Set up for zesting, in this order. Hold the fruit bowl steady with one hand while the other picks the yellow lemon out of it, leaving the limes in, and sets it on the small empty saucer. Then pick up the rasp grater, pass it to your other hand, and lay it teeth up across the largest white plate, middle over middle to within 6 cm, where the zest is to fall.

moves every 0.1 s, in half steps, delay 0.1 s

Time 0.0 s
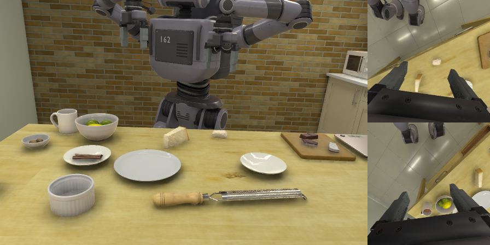C519 R452519526501600500582499442094e408476583 L534534502501600500582499443094e604482516

hold
R500504500 L500504500
R500514500e500514500 L500514500e500514500
R500530500e500530500 L500530500e500530500
R500542500e500542500 L500542500e500542500
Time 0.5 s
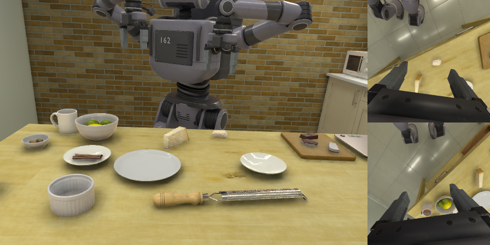C519 R452523526501600500582499442094e408480583 L534538502501600500582499443094e604485516

R500552500e497546499 L500552500e499546498
R500550500e497546499 L500548500e499544498
R500542500e500542500 L500542500e500542500
R500542500e500542500 L500542500e500542500
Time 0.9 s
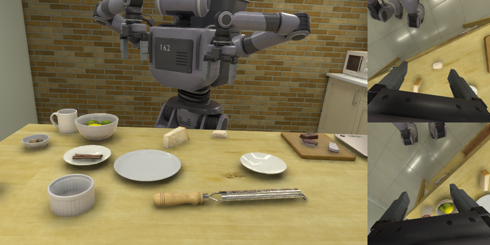C519 R452532526501600500582499442094e407487583 L534547502501600500582499443094e604493516

R500542500e500542500 L500542500e500542500
R500542500e500542500 L500542500e500542500
R500542500e500542500 L500542500e500544500
R500540500e500540500 L500542500e500542500
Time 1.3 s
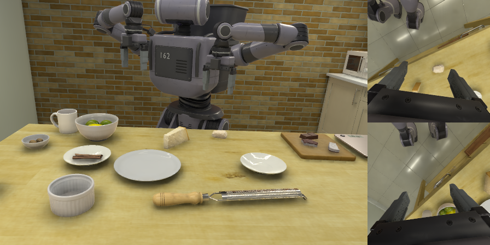C519 R452541526501600500582499442094e407496583 L534556502501600500582499443094e604502516

R500540500e500540500 L500540500e500540500
R500538500e500540500 L500538500e500538500
R500534500e502538499 L500534500e501538502
R500526500e504534501 L500528500e499536503
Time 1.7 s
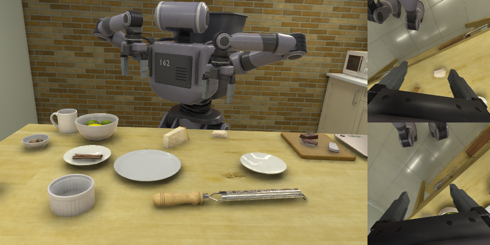C519 R452549526501600500582499442094e407504583 L534564502501600500582499443094e604510516

R500512500
hold
hold
hold
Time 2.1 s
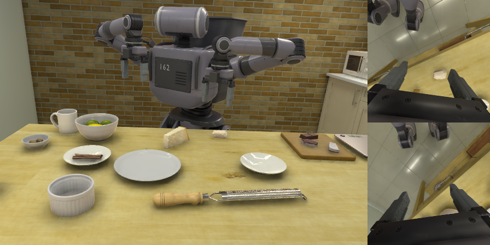C519 R452552526501600500582499442094e408509583 L534567502501600500582499443094e604515516

hold
R496504489497508499460 L498502501503494503460
R490508478497516497460 L496504501504486507500
R485514463495524498460 L492504503507476508500
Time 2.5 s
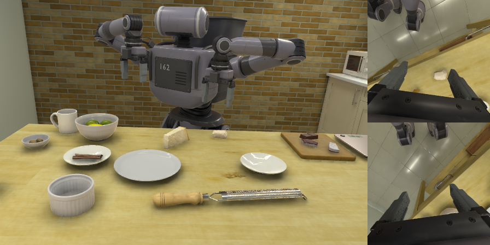C519 R451552524502600499578498438094e408509583 L534567502498600501584502446094e605516516

R481516456492532496500 L491504505510470511500
R479518450492536496500 L491504505511468513500
R478518448492536494472 L491506503511468513500
R478518448490536495500 L491506503511468513500
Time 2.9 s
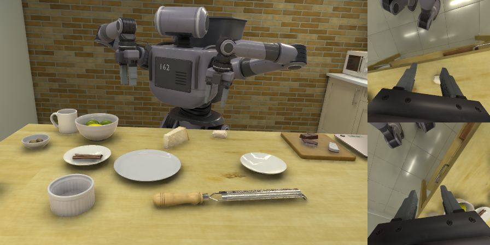C519 R447556513504600493561492421036e409512580 L532568503489599507594513467054e608522516

R476518449490536497500 L491506503511466513500
R478518448492536496500 L491504503509466514500
R478516448492534494500 L491504503510468511500
R478516448490534495500 L491504503510468511500
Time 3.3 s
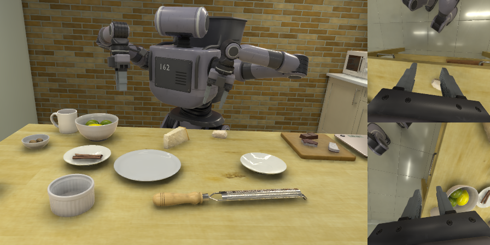C519 R442559504505599487540486410036e411514578 L530569503478597510597523490054e610529516

R476516449490536497500 L490504501511468513500
R478516448492536496500 L490504501511468513500
R478516448492536494500 L490504501511468513500
R477518451492534494500 L490504501509468514500
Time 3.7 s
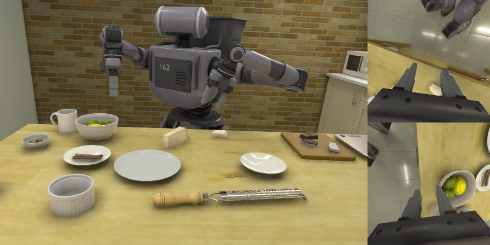C519 R437563491504598479512479403036e417519572 L527570504465593511593532518054e611547515

R480516454490532497500 L492504501508470512500
R483512463493526498500 L494504500507476508500
R487508475496518499500 L496502501506484506500
R493504485497510499500 L498502501503492503500
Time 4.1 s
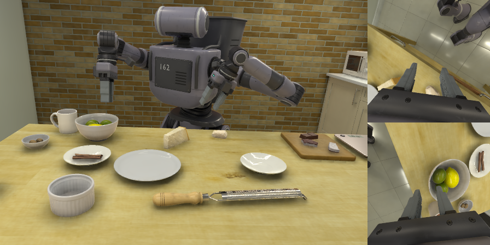C519 R434566484502597475494475403036e421521569 L526570504458590508586537535054e610556516

hold
L500500500
hold
hold
Le497508497
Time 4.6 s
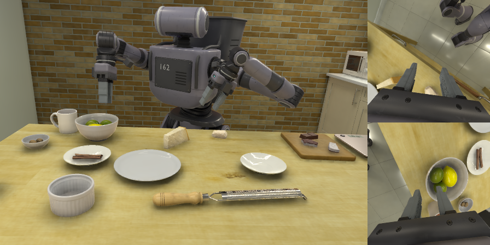C519 R433566483501597474491474404036e422522568 L526571504457590508585538537054e609558516

Le489518493
Le487524492
R499510498 L490498495500496500500
R495532498501498502500 L470498487505490502500e500464487
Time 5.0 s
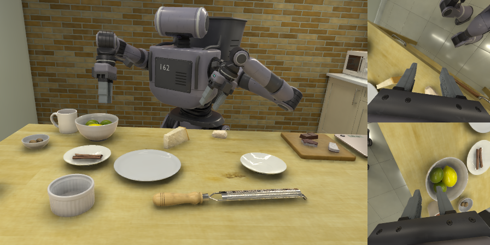C519 R433566483501597474491474404036e422523568 L526571504456590509585538537054e608561515

R492544496501496502500 L457496481507488502500e495438480
R494538496 L459496480507488502500e494442481
R497526497500498500500 L466496482507486502500e482486477
R497522497 L469498483507488502500
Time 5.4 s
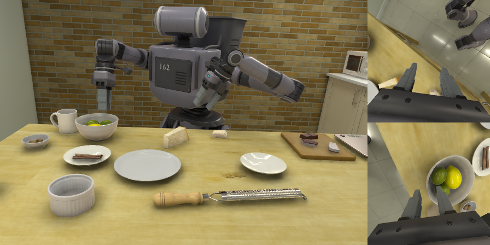C519 R432574482501597474493474404036e421526568 L518570500455589509581536546054e606552510

R497522497501498502500 L467498484507490502500
R497520499 L467496484505490502500
R499522496 L454496478508484504500
R498526494 L426494464514476504500
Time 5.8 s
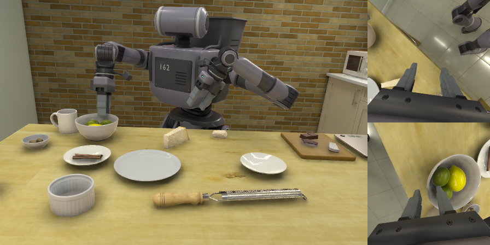C519 R432578482500597474494474403036e421529567 L511569497453588509576535554054e595559503

R499526492 L409494455518470502500
R499522492 L402492453516468503500
R501520491 L404490453516466505500
R501522491 L403492451518466504500
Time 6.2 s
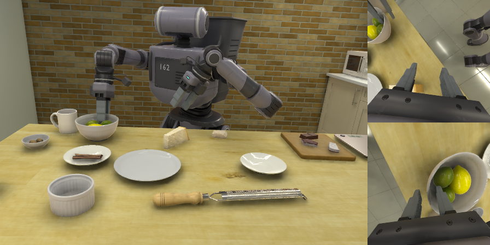C519 R431583480500597474494474404035e423531566 L492568488449586509562529573054e574564494

R500516494499498498500 L402492449519466506500
R500506500497496492500 L402492449517466507500
R501494504494494487500 L403492451516466505500
R502486506490492482500 L403492451516466505500
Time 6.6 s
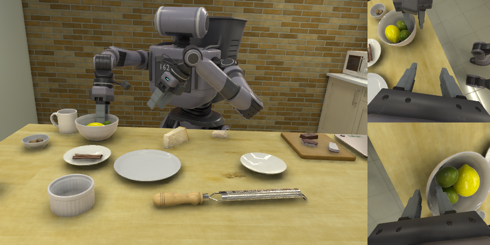C519 R431585479504596473495473404036e420533567 L471567477445583507541519589054e555563490

R500482506487490481500 L402492449517466507500
R501480508487488479500 L402492447519466506500
R501484508490490482500 L404492448518466504500
R499488504493494485500 L407492449516468505500
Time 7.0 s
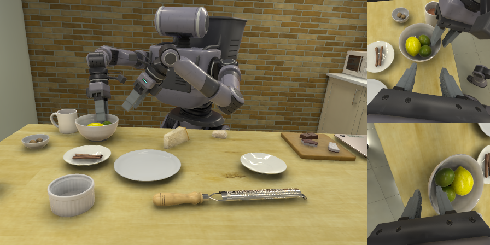C519 R431581481519592465498465406036e410533572 L451565467441581504518508598054e537557491

R501492502497496491497 L417494456515472506500
R500498500499498496496 L438496466510478505500
L465498478506486504500
R500500500 L485498488
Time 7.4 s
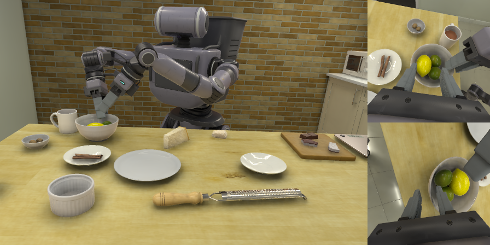C519 R431580481525590463498463407036e409534573 L436564459439579501500499600054e524550494

hold
L500500500500498500500
R500500500500500500497 L502502499
hold
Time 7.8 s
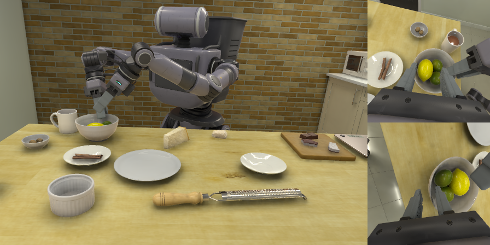C519 R431580481525590463498463407028e409534573 L434564458439579500498498600054e523550494

R500500500500500500497
hold
R500500500500500500497
hold
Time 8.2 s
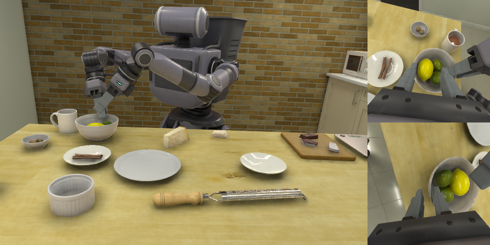C519 R431580481525590463498463407026e409534573 L435564458439579500498498600054e523550494

R500500500500500500497
hold
R500500500500500500497
hold
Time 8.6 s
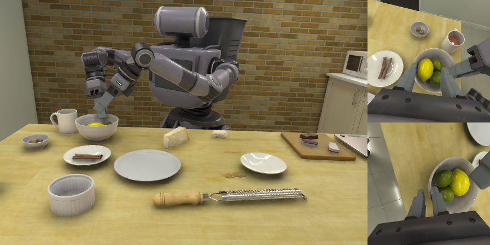C519 R431580481525590463498463407017e409534573 L435564458439579500498498600054e523550494

R500500500500500500497
hold
R500500500500500500497
hold
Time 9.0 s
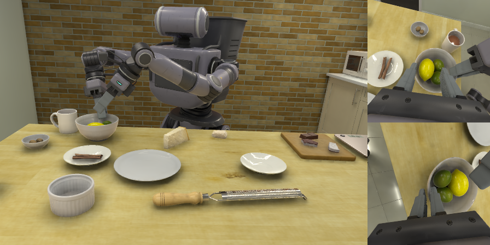C519 R431580481525590463498463407011e409534573 L435564458439579500498498600054e523550494

R500500500500500500497
hold
hold
L492508503496504499500
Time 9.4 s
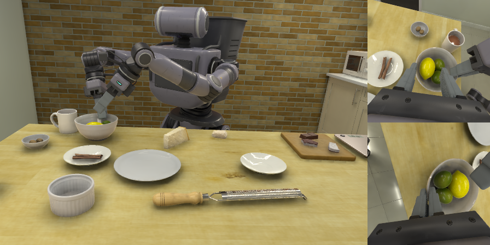C519 R431580481525590464498463407009e409534573 L435564458439579500498498600054e523550494

L482522504490508497500
L475536506488510496500
L471542508485512494500
L473540507486510496500
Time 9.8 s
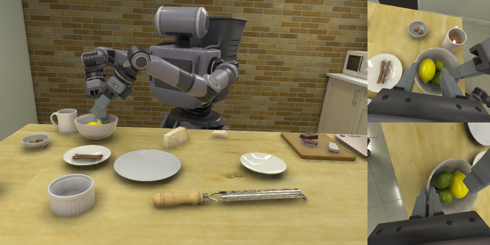C519 R431580481525590464498463407009e409534573 L432568459440580499503503600054e521551495

L480532505489506498500
L492528501495504498500
L496524501497502499500
L499522498
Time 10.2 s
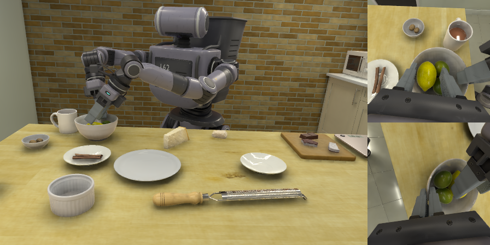C519 R431580481525590464498463407009e409534573 L427576460442582496509511599054e518553497

L499522498e499518504
L499520498
L500522500
R500500500 L501520497498500501500
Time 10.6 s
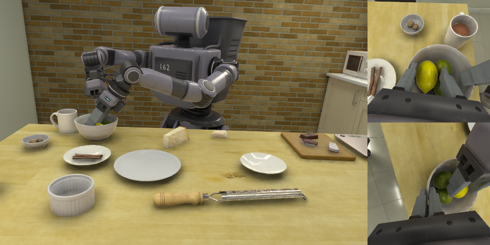C519 R431580481525590464498463407009e409534573 L427580460442581496509512599054e518556497

L503520497497500499497
L502522495497500497500
L502522495495500498500
L503522497497500497496
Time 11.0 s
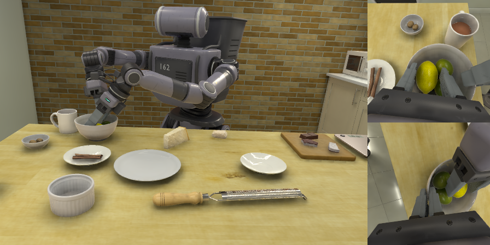C519 R431580481525590464498463407009e409534573 L427581460441580493509515598053e520557497

L503522497497500497500
hold
hold
L503520497501500497497
